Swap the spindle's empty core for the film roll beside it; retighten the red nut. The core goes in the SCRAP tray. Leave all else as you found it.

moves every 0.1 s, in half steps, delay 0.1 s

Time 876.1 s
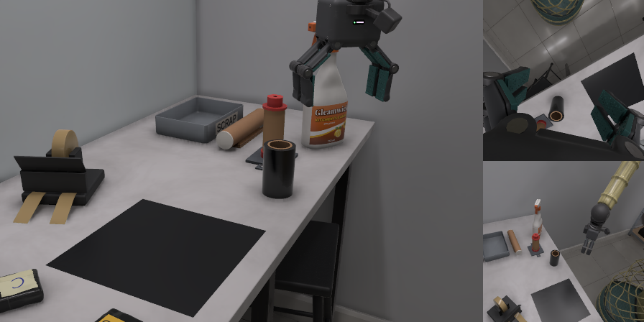C523 R534552432500600500404500471112e626417427

hold
B503500503
B512500510
B525500520
R495504504 B536501530
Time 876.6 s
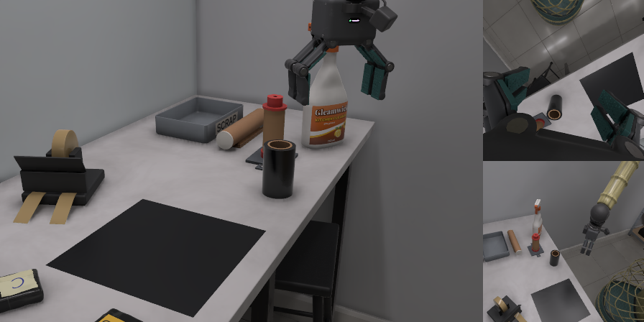C523 R530551433499600501405500470112e624417429

B545502538
B553502543
B558502547
B560503549
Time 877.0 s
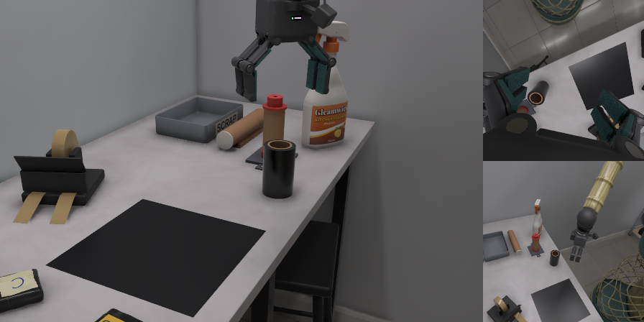C523 R509551439500600501409500459112e605417444

B560503550
B556502545
B550502540
B542502534
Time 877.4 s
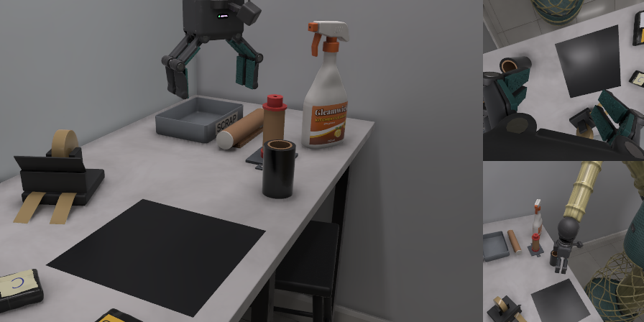C523 R482552443500600500416500446112e576417462

B532501526
B520501515
R504498499
hold
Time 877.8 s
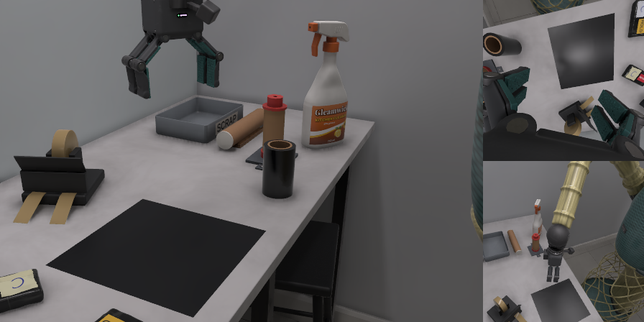C523 R469552444500600500420500440112e559417471

hold
hold
hold
hold
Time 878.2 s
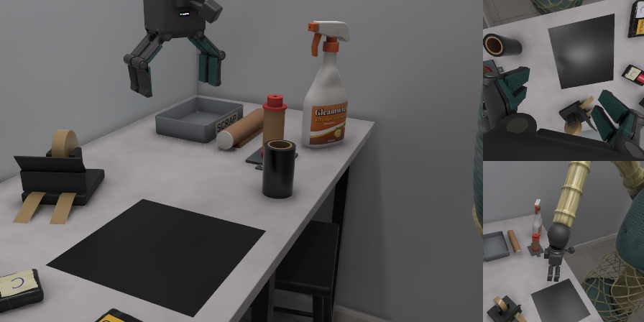C523 R470552444500600500420500440112e559417471

hold
hold
hold
hold
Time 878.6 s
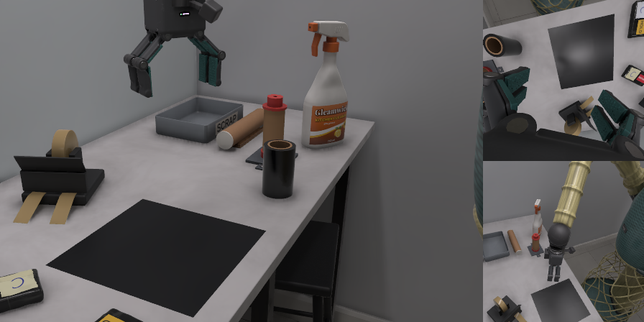C523 R470552444500600500420500440112e559417470

R516502525500524500460
R534504552499550498460
R549504576499572498460e530470500
R557508590500586500477e532468496
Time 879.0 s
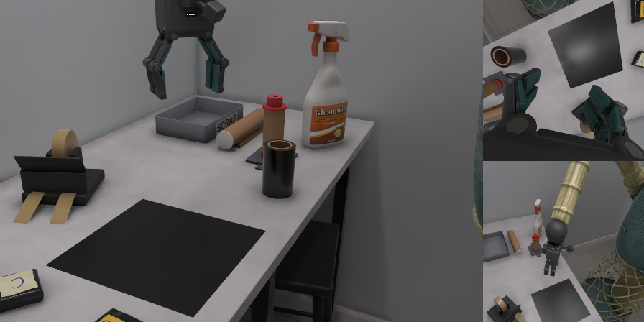C523 R476553453500600500405500470066e563413470

R561508594502590499500e531468492
R561508594502590499500e527472490
R559506596502592499500e523474490
R559508596502590499500e518478491
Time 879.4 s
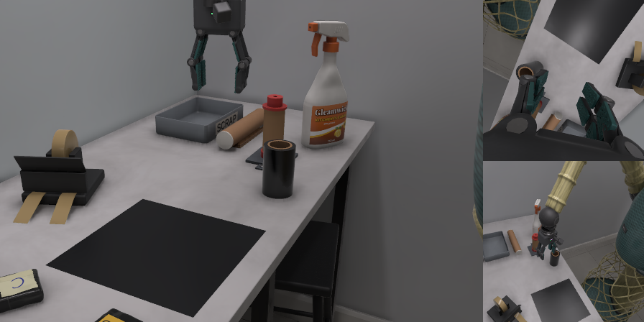C523 R489555474500600500407500537064e569407469

R561508594502590499500e514482492
R560508593502590499500e510488493
R560508593502590499500e508492494
R559510591502590499500e503498498
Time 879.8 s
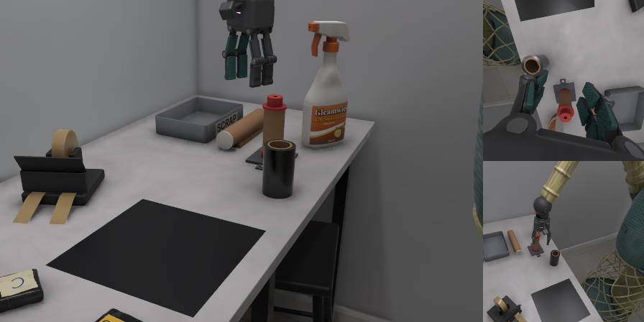C523 R502556495500600499452500587064e572404469

R556516588502586499500e497504502
R549522578502578499500e489510506
R537536560502568499500
R524544539502558499500
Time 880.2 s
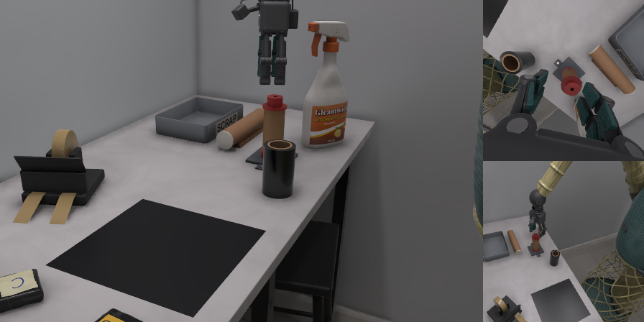C523 R513562512500600499509501600064e571407470

R512550519502548499500
R504544505503538500500
R502528499503522500500
hold
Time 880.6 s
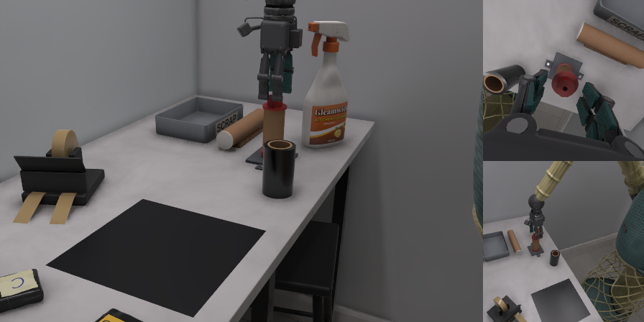C523 R515570514500600500537500593064e565412470

hold
hold
R498510501499514498500
R498520504499528498460
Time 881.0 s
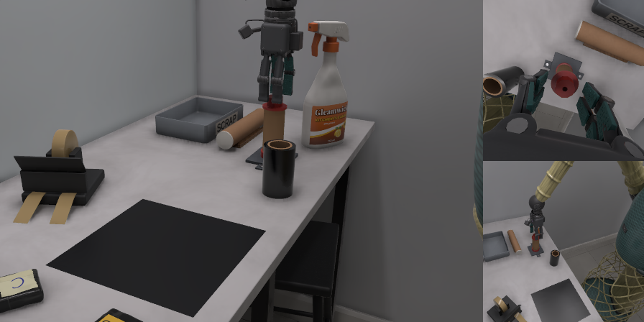C523 R515571514500600500539500592064e563412470

R497516502500522500460
R498504501500508500460e500504503
hold
R503500500500500500460
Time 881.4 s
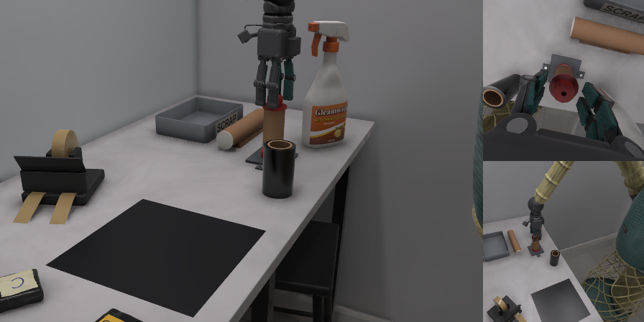C523 R515573515501600500550500586046e561415469

R500500500500500500460
R499500498500500500490
R499500498500500500490
R499500498500492500490
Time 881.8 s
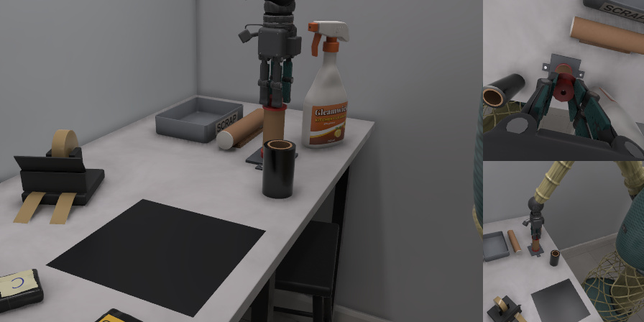C523 R515573515501600500550500586030e561415469

R499500498500454500500
R499500498500414500500e538498547
R499500498498396501500
R499500498498392501500
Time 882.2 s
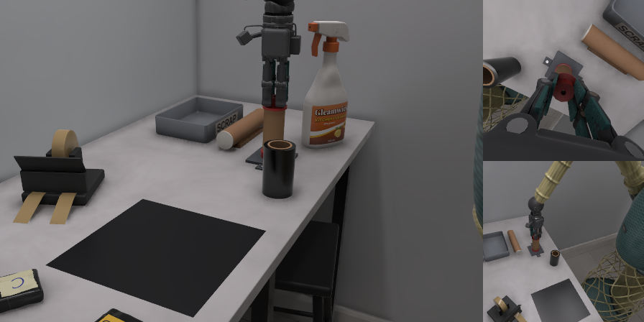C523 R515573515501600500500500600030e567414477

R499500498498392501500
R499500498496390501500e558514567
R498500497496392501500e561518572
R498500497496392501500
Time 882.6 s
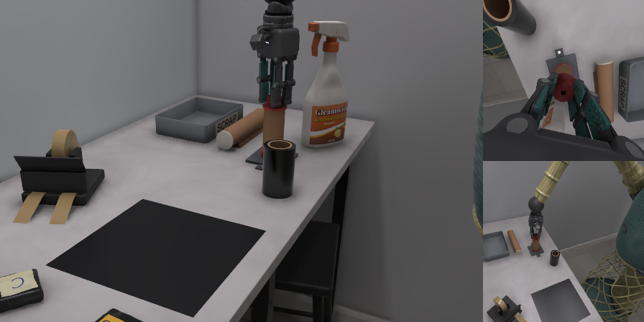C523 R515573515500600501428499569030e577416488

R498500497496392501500e560526570
R498500497497392500500e561532572
R498500497497392500500
R498500497496392498500
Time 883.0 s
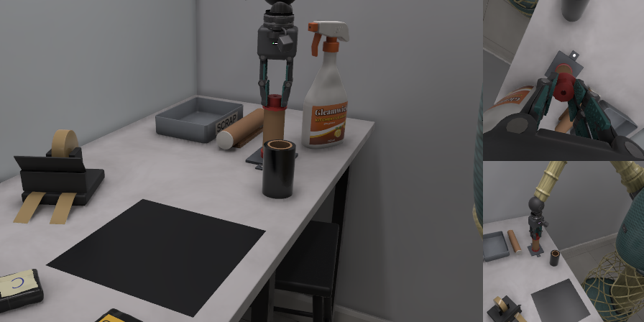C523 R515573515500600501400500506030e586420498

R498500497496390498500e554544562
R498500497497392500500
R498500497497392500500e550546553
R496500495497392500500
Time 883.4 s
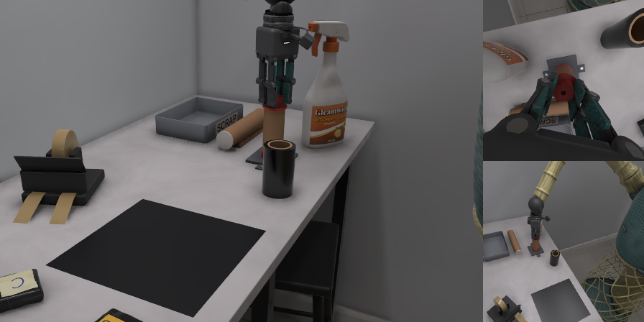C523 R515573515500600501427501432030e596427510

R496500495497392500500e545548546
R496500495497392500500
R496500495496392501500e537548540
R496500495496392501500
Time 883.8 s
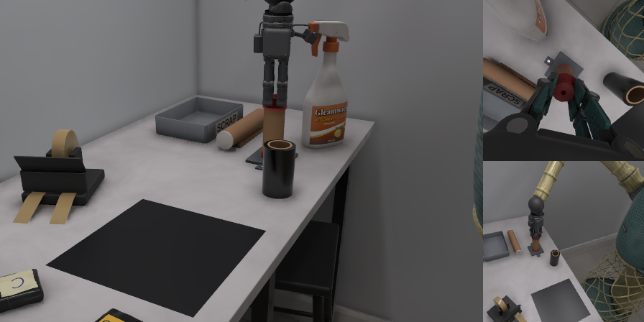C523 R515573515501600501499501400030e605436518

R496500495496392501500e535546534
R496500495496392501500
R496500495494392499500e529546528
R496500495494392499500
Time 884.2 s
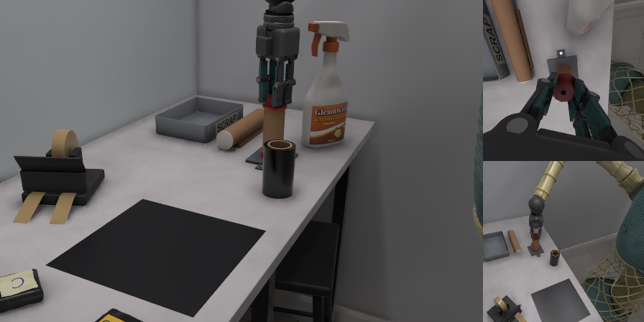C523 R515573516500600502578501437030e613446526

R496500495496392498500e522542523
R496500495497394500500
R496500495497394500500e515534516
R496500495497396500500
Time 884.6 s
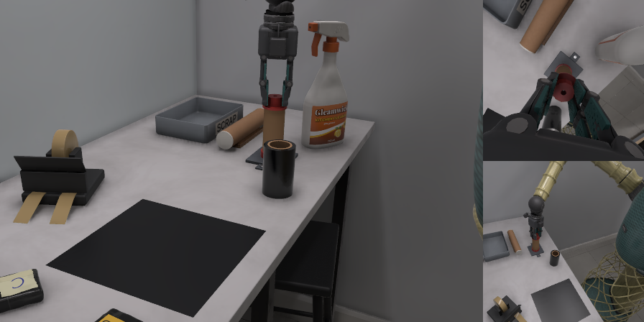C523 R515573516500600501600500502030e616452529

R496500495497396500500e512530513
R496500495497396500500
R496500495497398500500e510526510
R496500495497398500500e507528510
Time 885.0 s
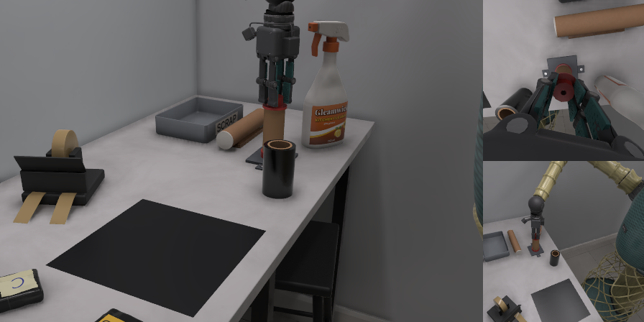C523 R515573516500600501563499578030e620459532

R496500495497398500500e507528510
R496500495497398500500
R496500495497424500500e505520506
R496500495497464500500
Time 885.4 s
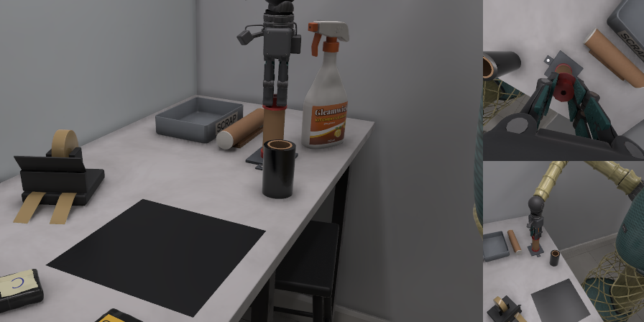C523 R515573516500600501499499600030e621463534

hold
hold
R496500495497544500517
R496500495497588500500e491486494
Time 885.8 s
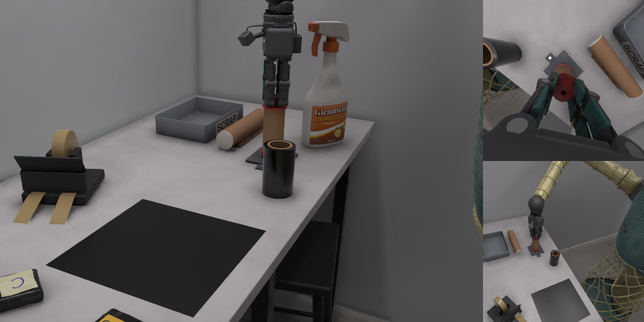C523 R515573515500600500507500600035e621462533

R499500498500604500500e494486495
R501500502500604500500
R501500502500606500500e491478492
R500500500499606498500
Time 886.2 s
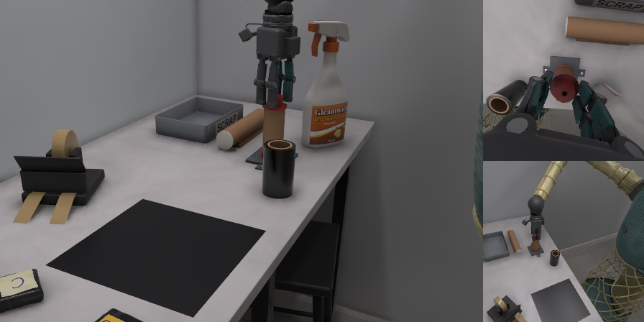C523 R515573515500600500569500573047e620459532

R499500498500606497500e472448476
R500498500502604499500
R500498500502606499500
R502498499502606499500
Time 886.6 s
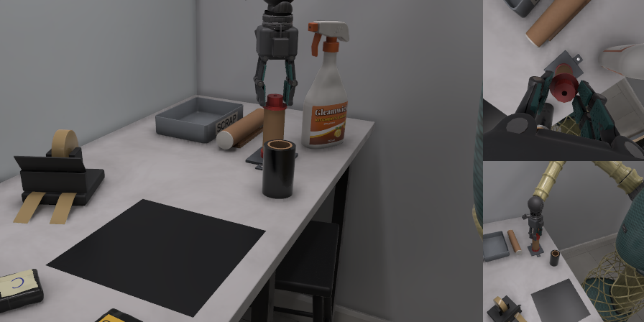C523 R515573515500600500600500491047e614448527

R500500500502606499500e475462476
R499498498500608500500
R499500498500610500500e474464475
R500498500502610499500
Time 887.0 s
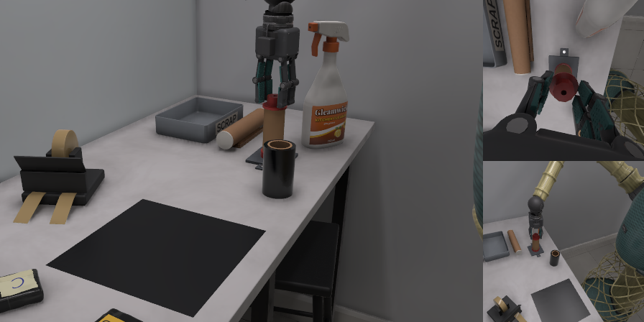C523 R515573515500600500562500422047e608440521

R502500499502610499500e465460466
R499498498502610499500
R500500500500610500500
R500498500500612500500e459460458
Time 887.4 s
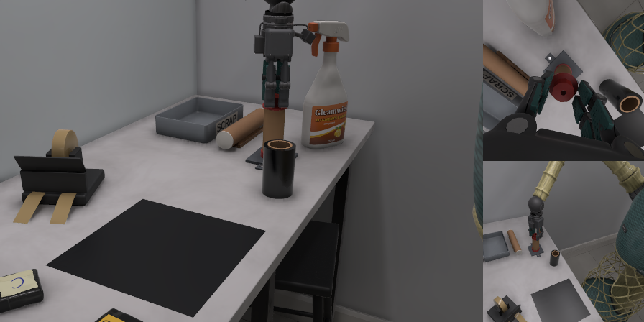C523 R515573515500600500484500401047e600430513

R500498500500610497500
R502500499500610497500e452464449
R499500498502612499500
R499498498502610499500e451466444
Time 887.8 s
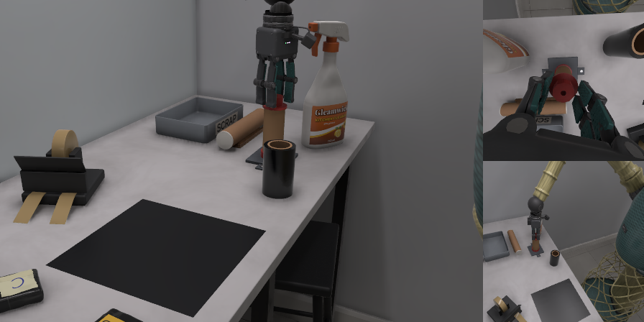C523 R515573515501600500422500437047e592424505

R500498500502608499500
R500500500500610500500
R500500500502610499500e450478443
R500500500502610499500
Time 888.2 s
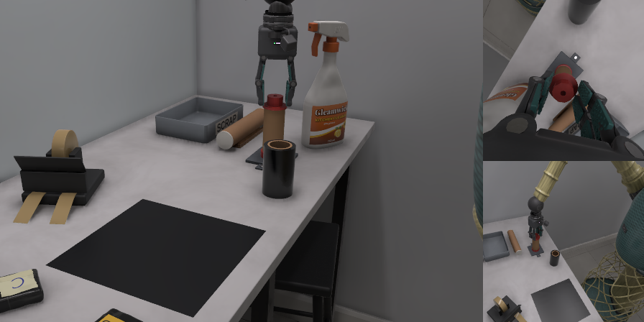C523 R515573515501600500403501525047e578417490

R500500500502606499500
R500498500502600499500e459490448
R500498500502598499500
R502500499501602502500e464496455
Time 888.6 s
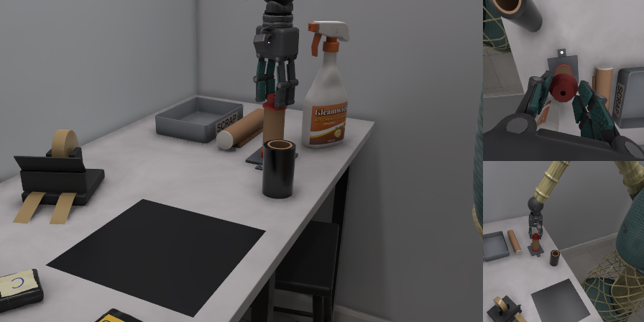C523 R515573515501600500449501586047e568415478

R500500500501608502500
R500500500502610499500e454500445
R499500498502606499500
R500500497500602500500
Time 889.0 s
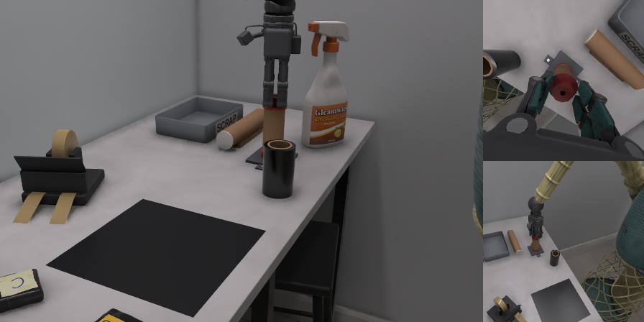C523 R515573515500600500518500598047e562414470

R502500499500592500500e471506464
R500500500502558499500e490502487
R500500500500516500460
R500500500500462500460
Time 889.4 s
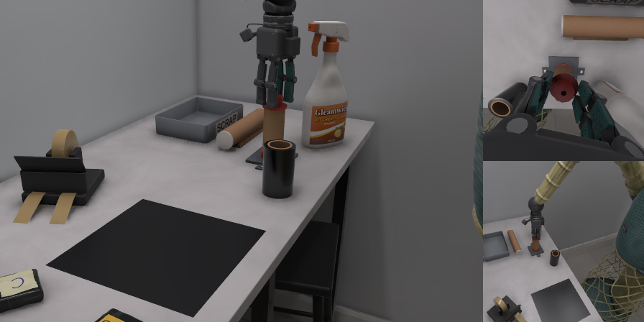C523 R515573515500600500566500575044e556415463

R500498500500414500460
R500500500498392501490
R500500500498390501490e551496562
R500500500497390500490
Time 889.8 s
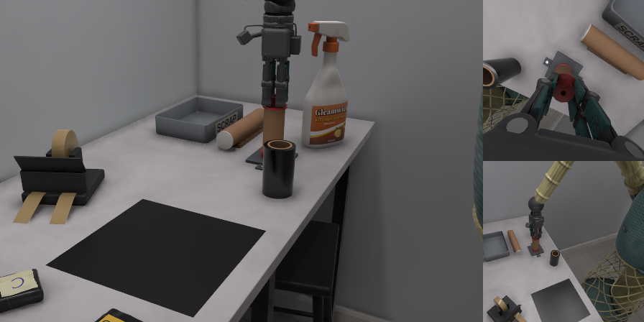C523 R515573515500600501500499600030e564414473

R500500500497388500500e555504566
R499500498497388500500
R499500498497390500500
R499500498496390501500e560518570
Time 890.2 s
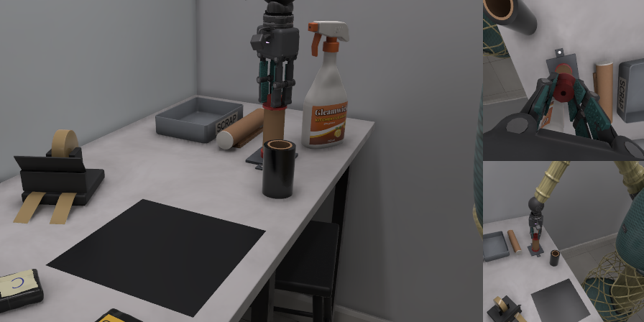C523 R515573515500600501426499567030e574415484

R499500498496390501500
R500500500496390498500e563528573
R499500498496390498500
R499500498496390498500
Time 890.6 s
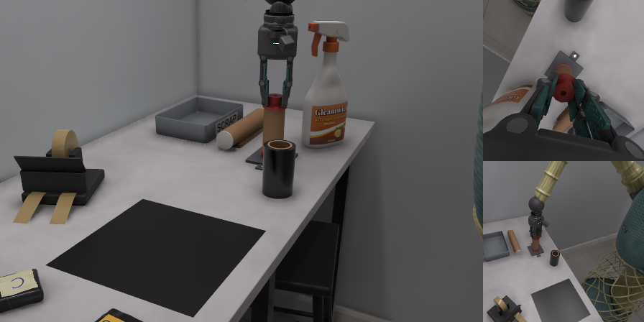C523 R515573515500600501400500490030e586420498

R499500498497390500500e556540565
R499500498497390500500
R499500498497390500500e553546558
R499498498497390500500
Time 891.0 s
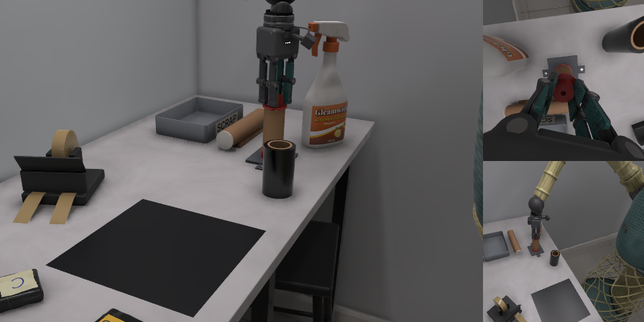C523 R515573515500600501439501420030e597428510

R499498498497390500500e547550550
R499498498497390500500
R499498498497388500500e538548541
R499498498497390500500
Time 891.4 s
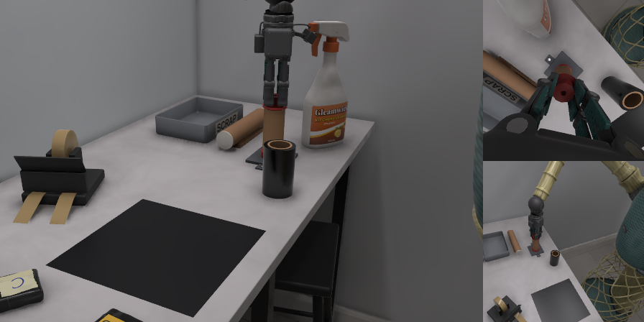C523 R515573515500600501519501402030e606437519

R499498498497390500500e534546535
R499498498497392500500
R499498498497394500500e528542527
R499498498497396500500
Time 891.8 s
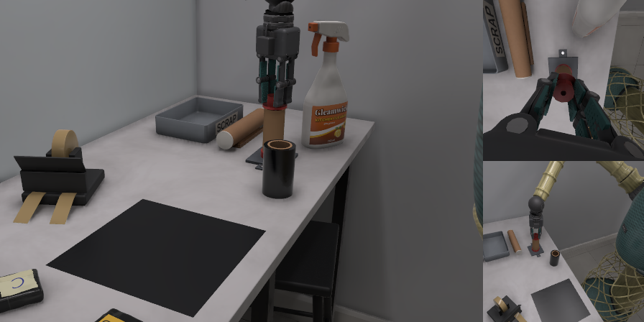C523 R515573516500600501584501446030e612446526

R499498498497396500500e521540522
R499498498497394500500
R499498498497394500500e518534517
R499498498497394500500
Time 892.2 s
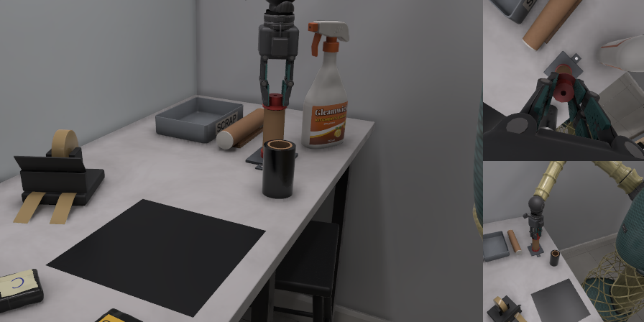C523 R515573516500600501599500511030e616451529

R499498498497392500500e512532513
R499498498499394498500
R499498498499394498500e511528512
R499498498499396498500
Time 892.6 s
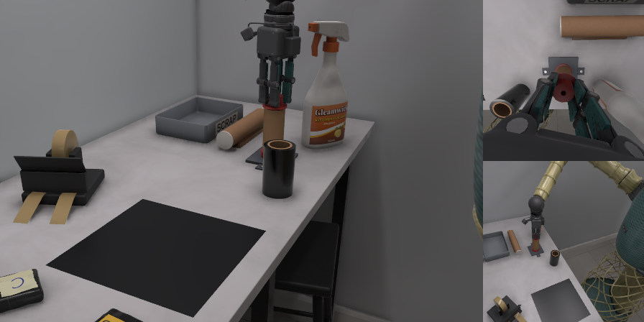C523 R515573516500600501561500579030e619457531

R499498498499394498500e507526510
R499498498499410498500
R499498498499450498500
hold
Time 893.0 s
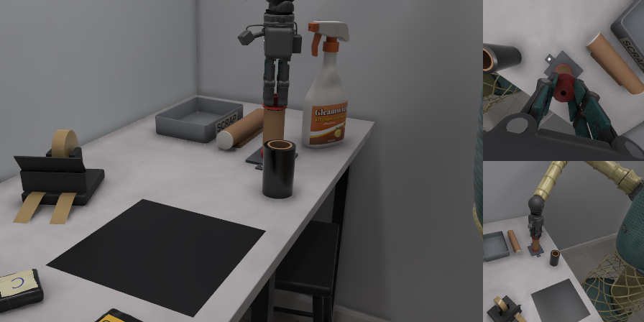C523 R515573516500600500495500600030e621462533

hold
R499498498499544498517e495494496
R499498498499588498500
R499500498499606498500e486478491
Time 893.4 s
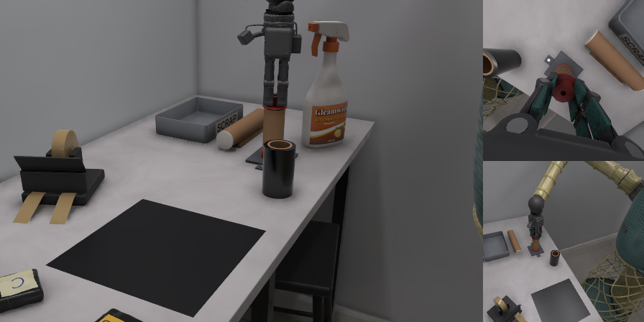C523 R515573516500600500526500597048e621460533

R499500498500608497500e490480493
R500500497502604499500
R502500499502604499500e471446474
R500500500500606500500
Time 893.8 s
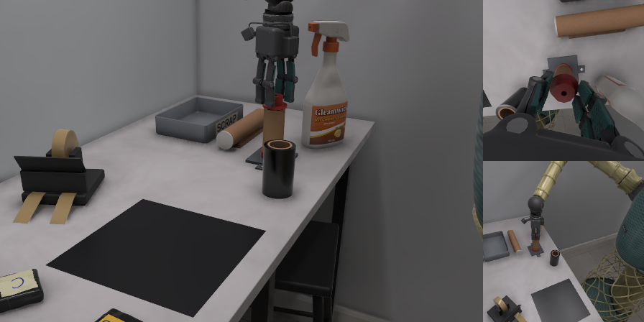C523 R515573516500600500587500549047e616453529

R499498498500604500500
R500498500502606499500
R500500500502606499500
R499498498500606500500e475466476
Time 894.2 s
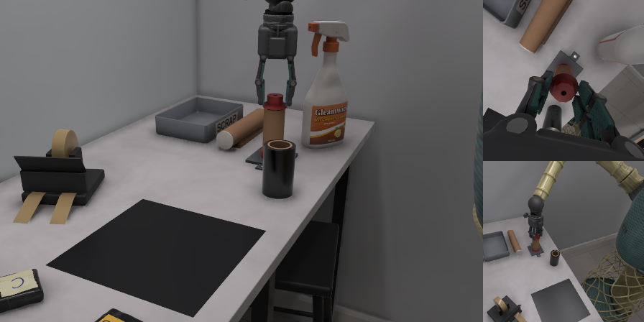C523 R515573516500600500596500472047e610443524

R499498498500608500500
R500500500502610499500e471462472
R500500500500610497500
R499500498499612498500
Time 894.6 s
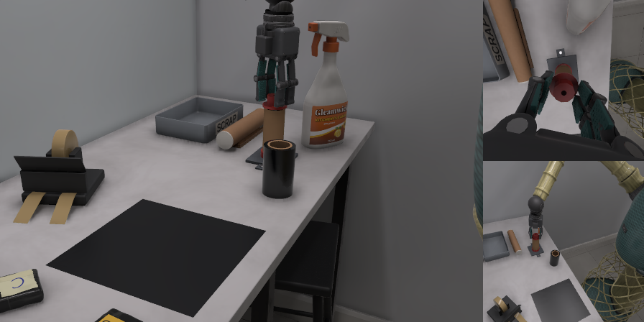C523 R515573515500600500545500411047e604435518

R499498498502610499500e462458459
R502498499502612499500
R502498499502610499500
R500498500502610499500e452460449
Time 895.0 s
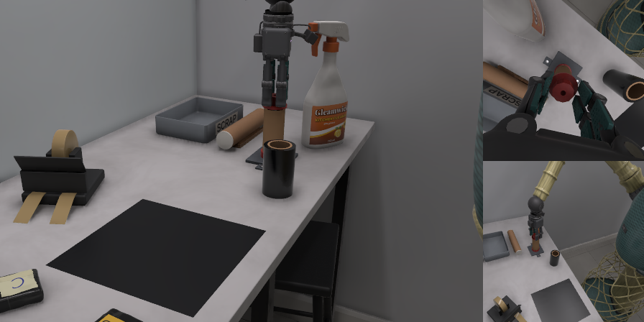C523 R515573515500600500464500407047e595426508

R499498498502610499500
R500500500500610500500
R500500500500612500500e450472443
R500500500502610499500
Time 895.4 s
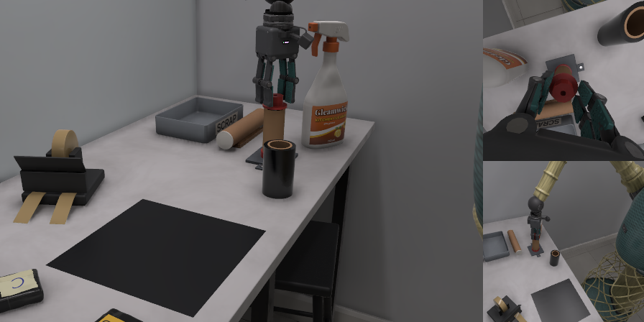C523 R515573515500600500411500454047e586420499

R500498500502608499500e448478441
R500498500502610499500
R500500500502610499500
R500500500502608499500e460492453
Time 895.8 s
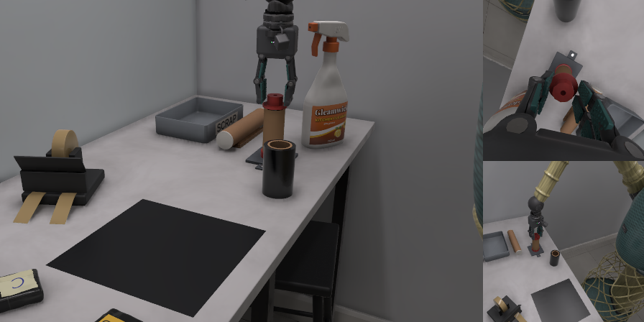C523 R515573515500600500406500535047e575415486

R500500500500602500500
R500500500500598500500
R502500499502602499500
R499498498502606499500e455500444
